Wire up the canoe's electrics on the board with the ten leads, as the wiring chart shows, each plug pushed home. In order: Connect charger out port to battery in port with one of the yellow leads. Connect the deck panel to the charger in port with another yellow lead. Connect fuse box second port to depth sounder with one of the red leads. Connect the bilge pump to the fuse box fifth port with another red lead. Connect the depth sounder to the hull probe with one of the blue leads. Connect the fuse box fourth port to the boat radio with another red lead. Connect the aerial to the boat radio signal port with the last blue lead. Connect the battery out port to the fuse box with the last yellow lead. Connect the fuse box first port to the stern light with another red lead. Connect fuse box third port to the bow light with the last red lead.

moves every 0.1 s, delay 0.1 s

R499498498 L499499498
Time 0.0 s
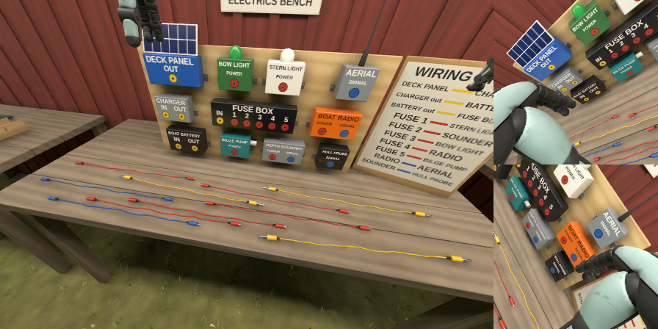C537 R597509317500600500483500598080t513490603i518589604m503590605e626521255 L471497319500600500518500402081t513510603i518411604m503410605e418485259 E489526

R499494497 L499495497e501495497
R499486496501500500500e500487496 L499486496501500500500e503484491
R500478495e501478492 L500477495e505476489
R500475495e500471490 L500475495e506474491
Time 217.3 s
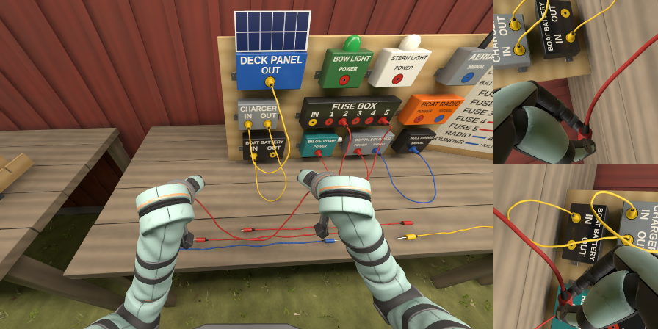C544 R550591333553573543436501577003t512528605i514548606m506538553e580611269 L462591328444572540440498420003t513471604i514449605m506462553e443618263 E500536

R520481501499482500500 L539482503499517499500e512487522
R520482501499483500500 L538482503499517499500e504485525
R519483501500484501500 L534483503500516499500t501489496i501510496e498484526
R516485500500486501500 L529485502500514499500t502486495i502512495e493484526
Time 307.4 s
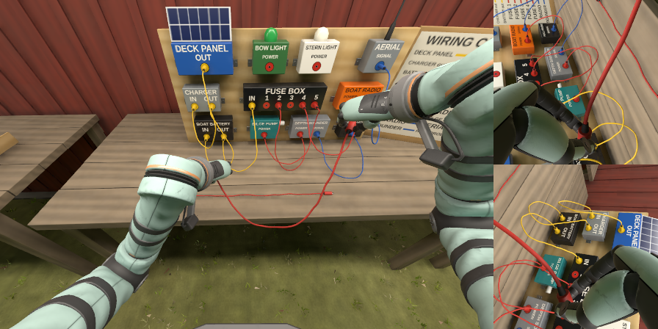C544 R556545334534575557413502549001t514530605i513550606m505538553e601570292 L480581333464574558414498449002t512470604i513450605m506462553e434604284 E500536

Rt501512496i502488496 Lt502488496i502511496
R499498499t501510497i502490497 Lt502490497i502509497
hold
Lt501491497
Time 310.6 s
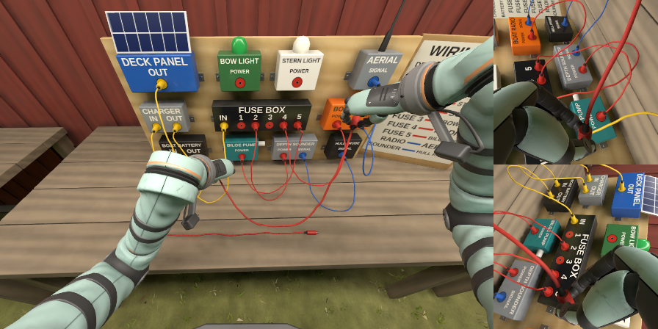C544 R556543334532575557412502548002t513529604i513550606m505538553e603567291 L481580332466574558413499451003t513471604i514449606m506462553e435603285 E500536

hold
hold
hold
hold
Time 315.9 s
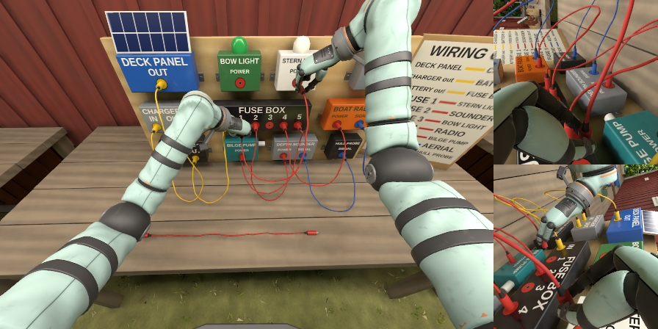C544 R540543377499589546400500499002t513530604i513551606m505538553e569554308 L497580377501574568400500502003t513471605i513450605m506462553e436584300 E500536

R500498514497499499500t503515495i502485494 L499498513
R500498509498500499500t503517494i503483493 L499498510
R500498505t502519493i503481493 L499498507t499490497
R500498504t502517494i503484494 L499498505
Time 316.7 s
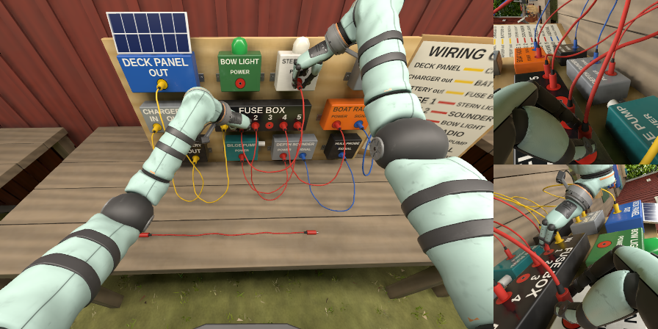C544 R540543386499591542400500497002t515530604i514551606m505538553e565540310 L497580385501573568400500502003t514471605i513450605m506462553e439579303 E500536

Rt500515494i502483493 Lt499483493i503517493
Rt500517493i503481492 L499500503t499482492i503518492
Rt501519492i504479491 Lt499480492i503520491
Rt501521492i504478491 Li504520491
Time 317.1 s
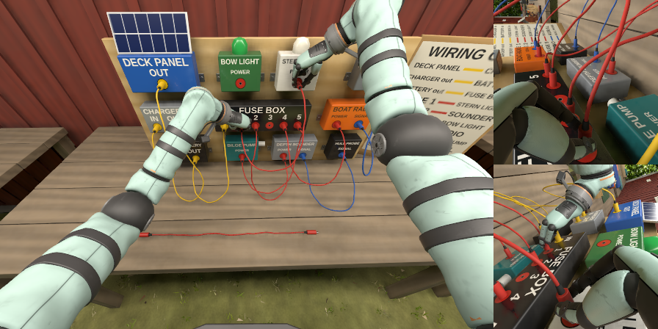C544 R540543387499591542400500497001t514530604i513551606m505538553e565538310 L497580386501573568400500502002t514470604i513450605m506462553e440578303 E500536

hold
hold
Rt500520491
hold
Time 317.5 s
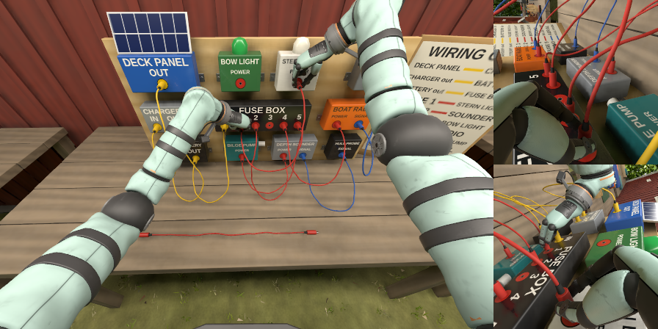C544 R540543387499591542400500497001t514531605i514551606m505538553e564538310 L497580386501573569400500502002t513470604i513450605m506462553e440578303 E500536

hold
hold
hold
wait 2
R500500501t501527487i505470485 Lt501473487i505526486
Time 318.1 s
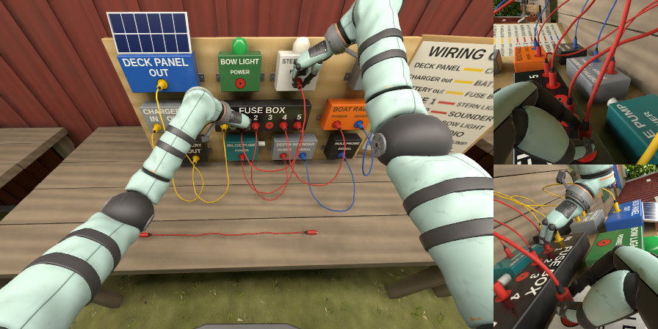C544 R540543387499591542400500497001t514531604i514551606m505538553e565538310 L497580386501573568400500502002t513470604i513450605m506462553e440578303 E500536

R500500501500500499500t502528486i506469483 L499500503500500501500t502471486i506528485
R500500502500500497500t502529485i506468483 L499500504500500503500
R499500503500500492500 L500500505500499508500e508492504
R499500504500501489500 L500500506500499511500
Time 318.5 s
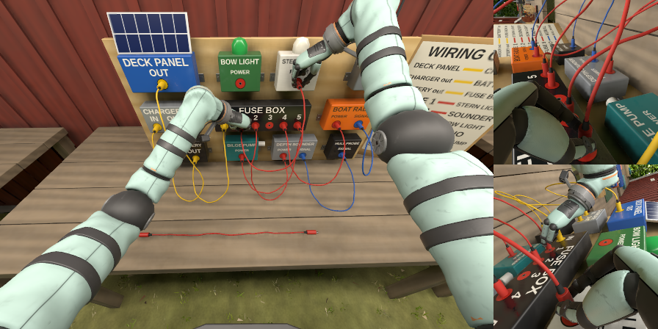C544 R540543387502591542400504497001t514531604i513551606m505538553e564537310 L497580386499573569400496502001t514470604i513450605m506462553e440578304 E500536

R500500505500501492500 L499500507500500508500
R501501505500500498500 L498501507500500501500t500471486
R502501504500500507500 L497502507500500493500
R503501504500500514500 L497502507500500487500
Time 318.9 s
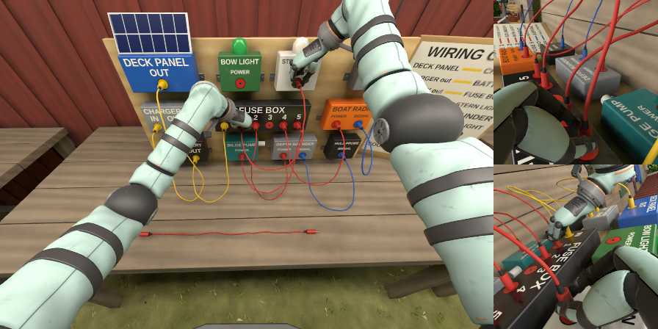C544 R540543389508590542401511497000t514531604i513551606m505538553e561530310 L497579387494573569401490502001t515470604i513450605m506462553e442575306 E500536

R504502504500501516500 L497502506500499484500t502471485
R503501504500501516500 L496502506501499484500
R503501503500500514500 L497502505501500487500
R503501502500500510500 L497501504500500490500
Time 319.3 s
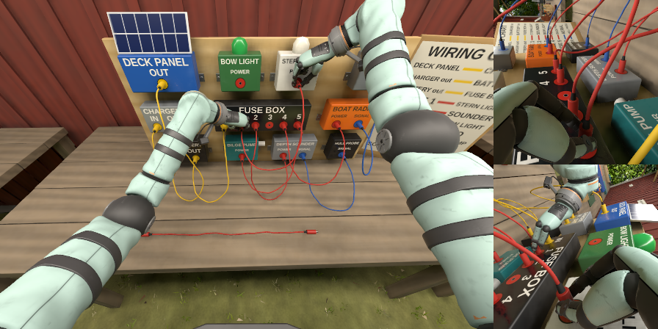C544 R540543389488590542401488497000t515531604i513551606m505538553e565537310 L496580388510572569401512502001t515470604i513450605m506462553e440580303 E500536

hold
Rt501527486
R501501503499501501500
hold
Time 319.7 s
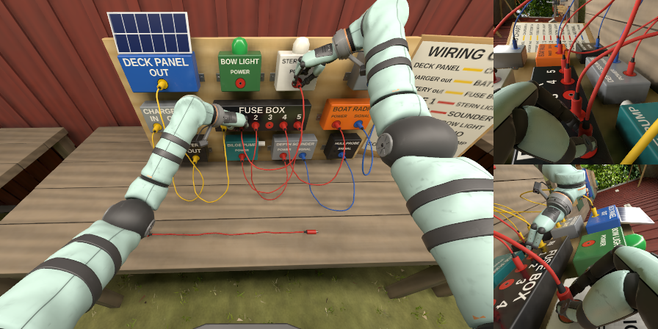C544 R540543389482589542402482497000t514532604i513551606m505538553e567539310 L496580388515571568402519502001t515469604i513450605m506462553e439582302 E500536

L499501504
hold
hold
R500501503500500496500 L499501504500499503500
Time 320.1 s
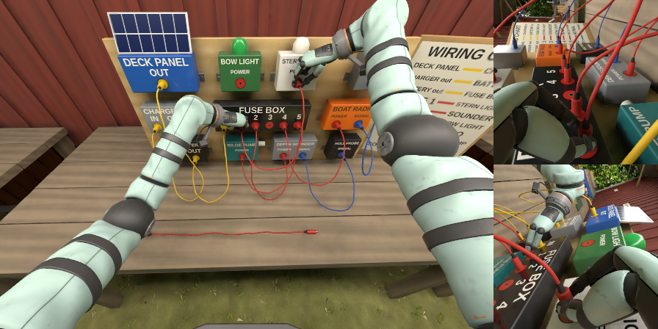C544 R540543389482589542402481497000t514532604i513551606m505538553e567539310 L496580388515571568402519502001t515469604i513450605m506462553e439582302 E500536

R499501503501500492500 L500501505500499507500
R499501504501500488500 L500500505500500512500
R498500505500501485500 L500500506500500515500
R498501505500501487500 L500501506499499514500
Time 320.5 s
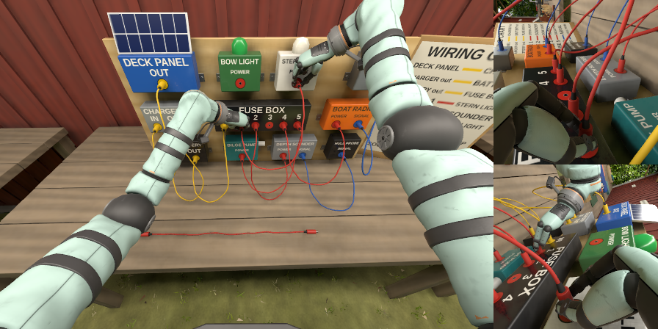C544 R540543389494590542400495497000t515532604i513551606m505538553e565535310 L497580388506572569400506503001t516470604i513450605m506462553e440580304 E500536

R499501505500500490500t499527486i506468482 L499501506499499510500
R500501505500500494500 L499501506500500506500
R501501505
Lt499472486
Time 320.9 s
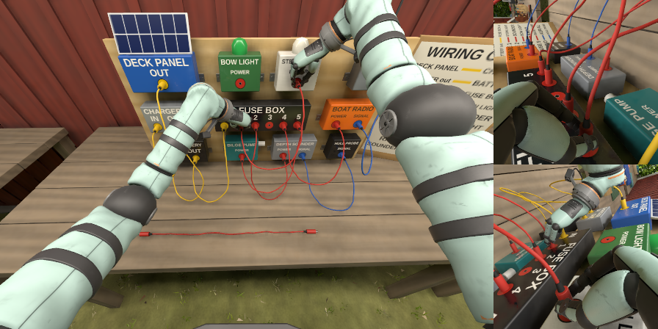C544 R540543390505591542400507496000t516531604i514551606m505538553e561527309 L497579389497573569400493503001t517470604i513450605m506462553e442575306 E500536

Rt501528485
L498502506500499500500
L498502506500499497500
L497502506500499493500
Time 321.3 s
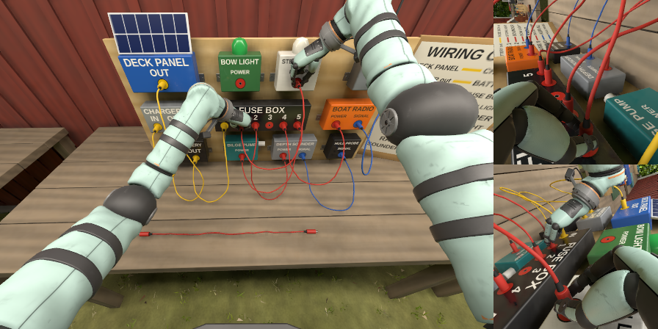C544 R540543390505591542400507496000t517531604i514551606m505538553e561526309 L497579389497573569400494502001t517470604i513450605m506462553e442575306 E500536

L497502506500499488500
L497502506500499486500
L497502506500500490500
L498502506500500497500
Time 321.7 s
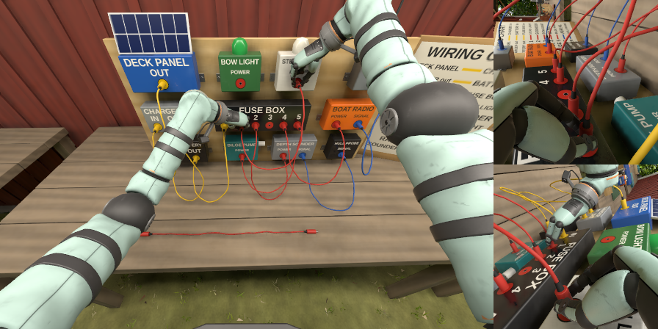C544 R540543390505591542400507496000t517531604i514551606m505538553e561526309 L497580389509572568401511502001t516470604i513450605m506462553e440579304 E500536

L499501506500499506500
L500501506500499513500
L501501506500499516500t499472486i506529484
L500501506499499517500
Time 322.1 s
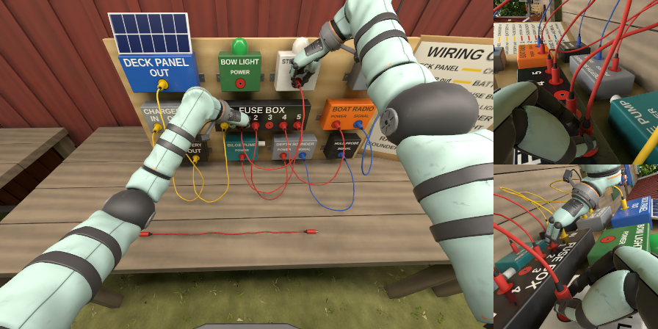C544 R540543390505591542400507496000t517531604i514551606m505538553e561526309 L497579389501573569400500502001t517470604i513450605m506462553e440577305 E500536

L500501506499500514500
L499502506499500510500
L498502506500499506500
Lt497471485
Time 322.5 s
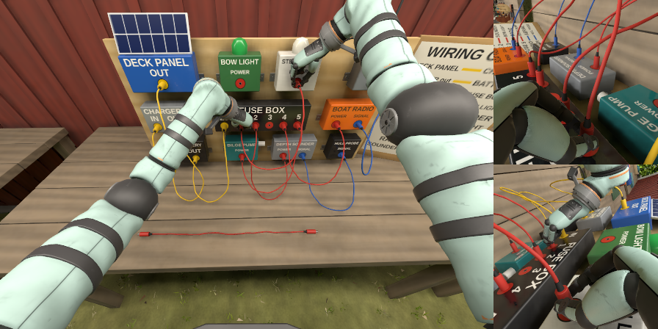C544 R540543390505591542400507496000t517532604i514551606m505538553e561526309 L497579389489572568402482503001t517470604i513450605m506462553e443571307 E500536

hold
hold
R501501504500501500500t499515494i502482493 L497502505500500498500t498485494i503516494
R501501503500501501500t500501500i500499500 L497501504500500496500t501500500i500501500
R500501501500501503500t500499500i500501500 L498501502500499493500t500501500i500499500
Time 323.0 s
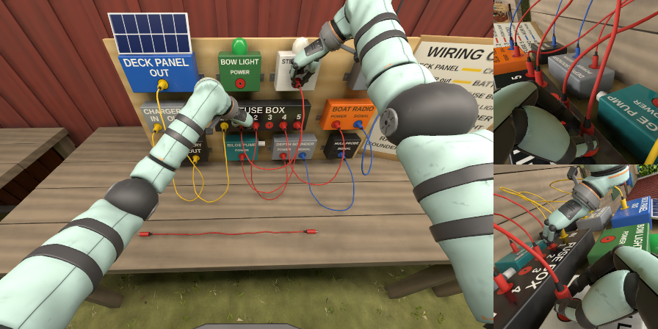C544 R540543390505591542400507496000t517532604i514551606m505538553e561527309 L497579389489572569402482503001t517470604i513450605m506462553e443572307 E500536

R500501499500501504500t499498500i500501500 L499501499500499491500t499502500i499499500
R499500495500500504500t499498499i500501499 L500499496500500491500t499502500i499499500
R499496491500500503500t500498500i500502500 L500496492501500492500t500502500i500498500
R500493489t498493500i499505499m500499504 L499494490501500494500t498506500i500496500m500501503e500510495
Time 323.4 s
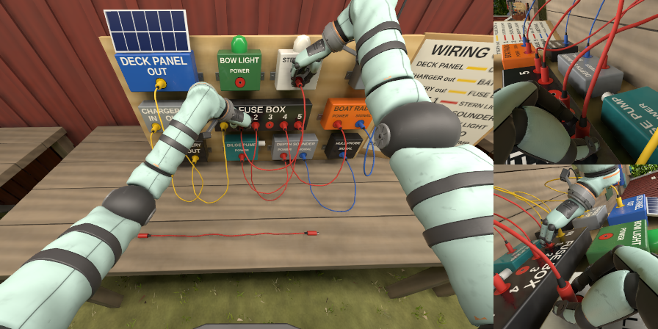C544 R540544388501591542400502497004t517529604i514553606m505538553e563534307 L497580387497573568400494502005t517472604i513448605m506462553e441575303 E500536

R500492489t497493500i499504499m500500505 L499493490500500497500t497506500m500502504e501506497
R500491488501501501500t497495500i499502499m500500505 L499491487500499499500t497504500m500501506
R501488484501502500500m500500503 L499489483500498500500m500500505
R504486475501503499500 L497487475500497500500t498500500i500499500m500500504
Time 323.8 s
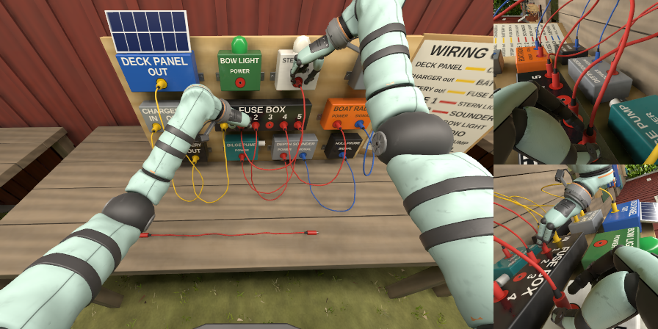C544 R540540385499590543400500498012t514522604i513557605m505537557e564538309 L497577383501573569400500501012t515478605i513444605m506464557e439579302 E500536

R507486466502505499500i500499500m500500502 L495486466500495500500m500499503
R509487456503508499500t499500500 L493487458500492500500m500500502
R508490449503510499500m500500502e538526491 L492489453500491500500m500500502
R507493446503510499500m500500502e549516486 L490491450500489500500e490515489
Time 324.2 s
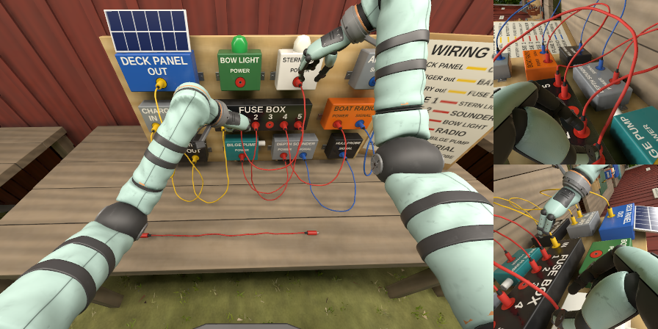C544 R543535371505589546400502506013t513522604i513557605m505537559e571550307 L495572369495572569400500493013t513478605i513443605m506463561e434584299 E500536

R506495446503511498500 L489493449500488500500e492514490
R505497447503511498500m500500502 L488495449500488501500e492510492
R504498449504511499500 L486496450499488501500e493507494
R505505456504511499500 L481499457499488500500
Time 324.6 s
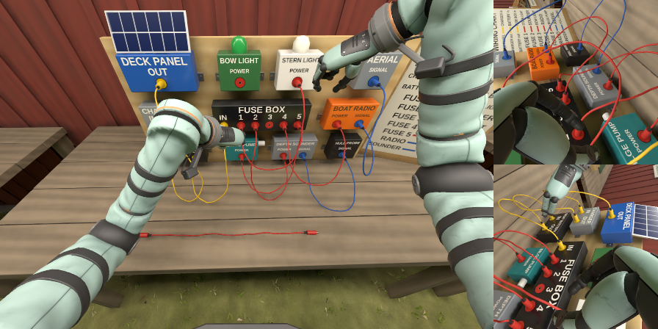C544 R545533349516585551403504524012t513522604i513557605m505537561e591555301 L489570348484572568403500476012t513478605i513443605m506464562e429590295 E500536

R507513466503511498500 L476504466500488500500
R509524478502510498500 L468509479500489501500
R511533489502510499500 L461514490499490501500e475515479
R512541497503509499500e505542485 L455518498499491500500e472518472
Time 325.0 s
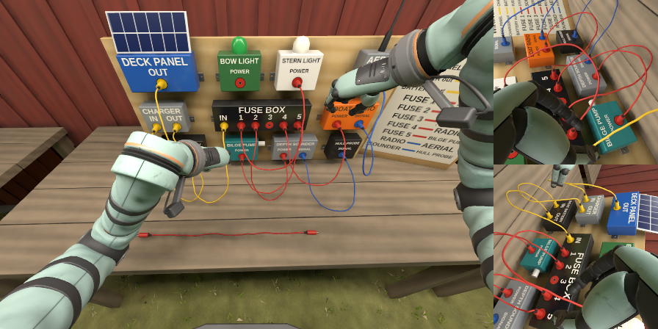C544 R549539334526581553408504540012t513522604i513557605m505537562e603557294 L478572333472571565408501460012t513478605i513443605m506464562e422594291 E500536

R512545501503508499500e498551484 L452520502500491500500e469518468
R512547502503508498500e493554481 L451521503500491501500e470516465
R513546502503509498500e488555477 L451520503500491501500e473514463
R513546502503509498500e483556472 L451520503501491501500e475511462
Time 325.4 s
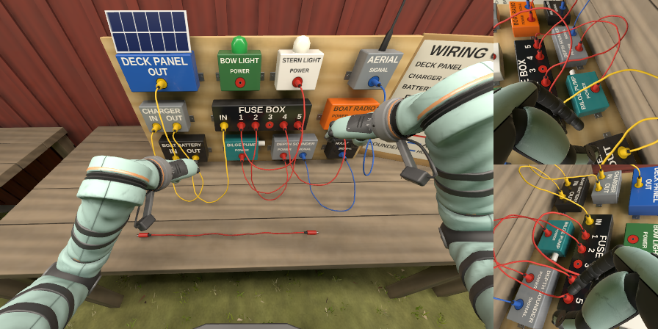C544 R555559334534578553414503551012t513522604i513557605m505537562e604578285 L458581333464571560414500448012t513478605i513443605m506464562e410602277 E500536

R513546502504509498500e480555467 L452520503501492501500e477509462
R513547502504509498500e481549462 L452520504500492500500e481507464
R513546503503508498500e487539459 L453519504500491500500
R512541503503507498500 L458517503501492501500
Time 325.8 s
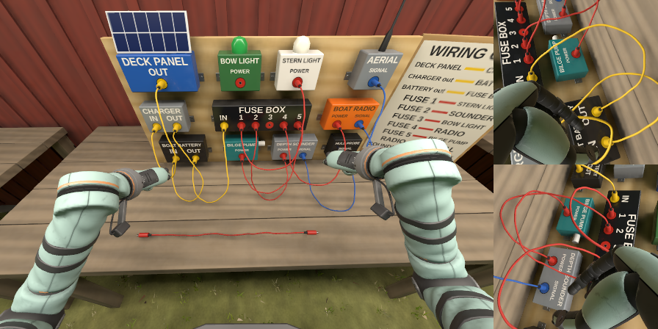C544 R561580335543574552422502563012t513522604i513557605m505537562e596602271 L436590336457571555421500438012t513478605i513443605m506464562e399606260 E500536

R510535502503506498500 L465515502501493501500
R507525501502505499500 L475510502500495501500
R505515501502503500500 L484506501500497500500
R503507500 L493503500
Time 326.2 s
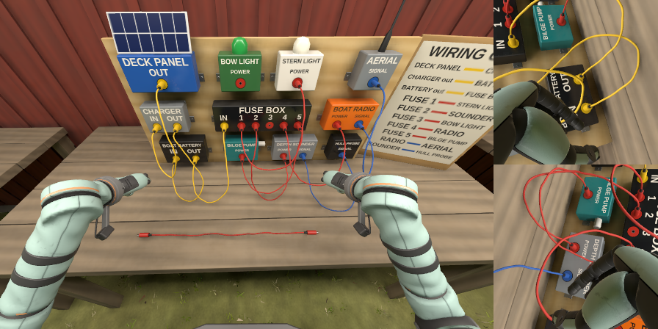C544 R566596337550571550428501570012t513522604i513557605m505537562e595611257 L420597338451571551428500431012t513478605i513443605m506464562e395607250 E500536

hold
L500498499
hold
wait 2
R500498500 L501498499
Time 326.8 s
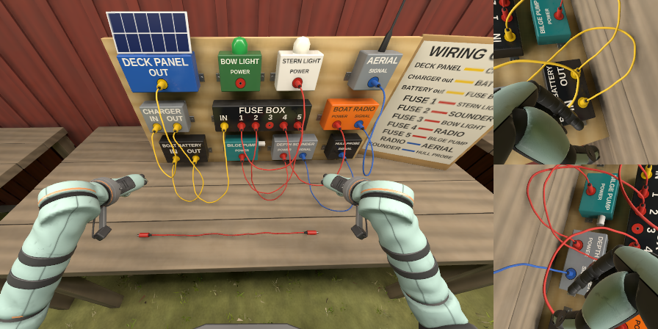C544 R567598337550571550429500570012t513522604i513557605m505537562e596611255 L418598338451571551429501430012t513478605i513443605m506464562e394607248 E500536

hold
R500499500
hold
hold
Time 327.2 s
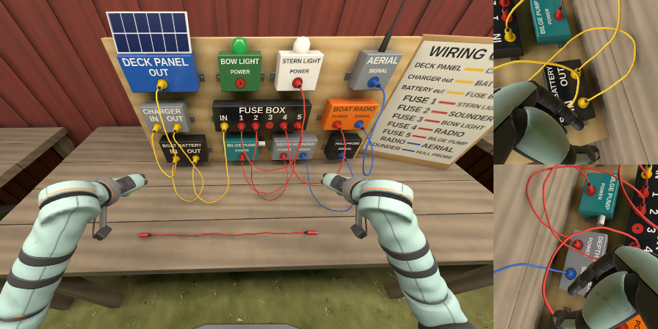C544 R566598337550571550429500570012t513522604i513557605m505537562e596611255 L419598338451571551429501430012t513478605i513443605m506464562e394607248 E500536

B499500500
B491501500
B477502500
B462502501
L500495492 B452503501
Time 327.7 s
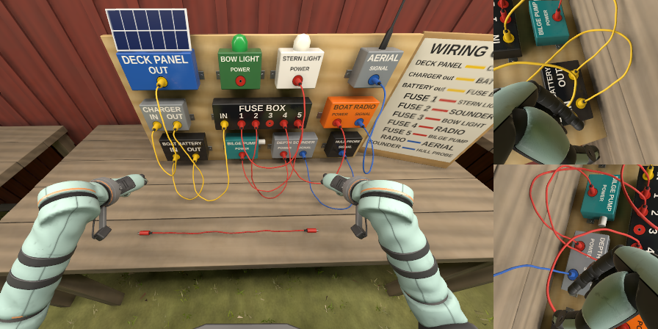C544 R566599336550571550429501570012t513522604i513557605m505537562e595611252 L418599336451571550429500430012t513478605i513443605m506464562e394606245 E500536

B450504501
B455503501
B466502501
B482501500
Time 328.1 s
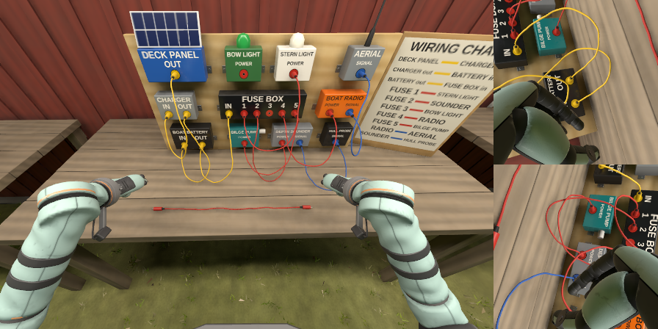C543 R567597338550570551429500570012t513522604i513557605m505537562e596611258 L419597338451570551429501430012t513478605i513443605m506464562e395607251 E500536

hold
hold
hold
hold
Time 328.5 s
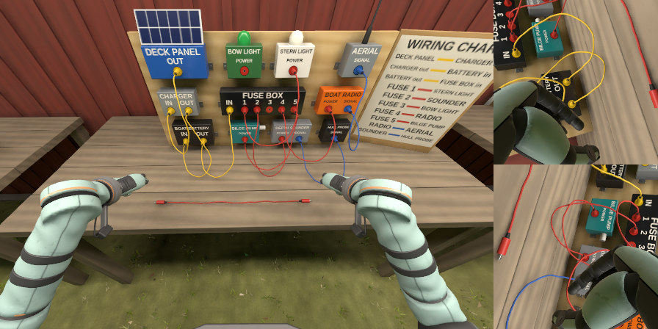C544 R566598338550571550429500570012t513522604i513557605m505537562e595611255 L419598338451571551429500430012t513478605i513443605m506464562e394607248 E500536

hold
hold
hold
hold
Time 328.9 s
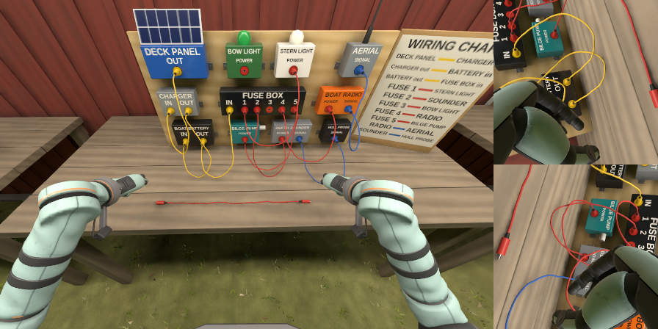C544 R566598337550571550429500570012t513522604i513557605m505537562e596611256 L419598338451571551429501430012t513478605i513443605m506464562e394607249 E500536

hold
R500499499
R499501499500502500500 L501500499500498500500
R497504501500505500500 L502504501500495500500
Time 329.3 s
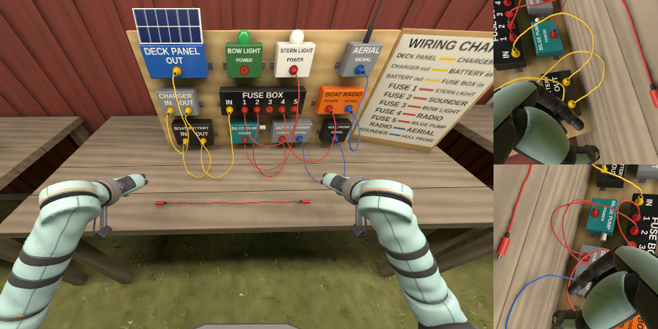C544 R566598337550571550429500570012t513522604i513557605m505537562e595611255 L419598338451571551429500430012t513478605i513443605m506464562e394607248 E500536

R495508504500509500500 L503509503500491500500
R494513506500513500500 L504513505500488500500
R491517507500516500500 L505516507500485500500
R490518507500518500500 L505518507500483500500
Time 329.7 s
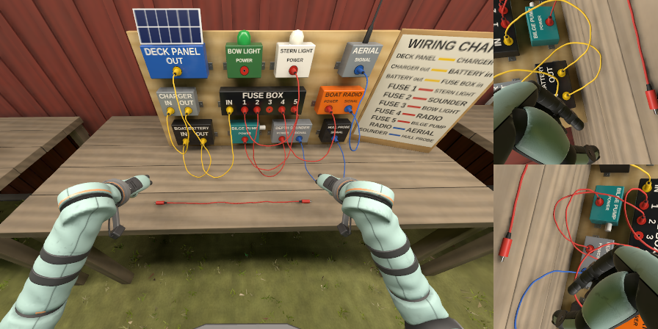C544 R565603339556571543439500579012t513522604i513557605m505537562e589614257 L420602339445571544438500421012t513478605i513443605m506464562e400610250 E500536

R489519507501518500500 L505519507500482500500
R489520508501518500500 L506519508500482501500
R489519508500519500500 L506520508500482501500
R490519508500519500500e476499512 L505520508500482500500
